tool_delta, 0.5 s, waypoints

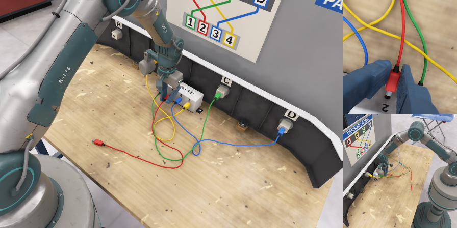R 35 731 736, 0 100 0, -79 0 61, 15. Base. Camera 1594, 6 75 66, 100 -9 0

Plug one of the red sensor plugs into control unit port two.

R487500500500500500485 B500500500
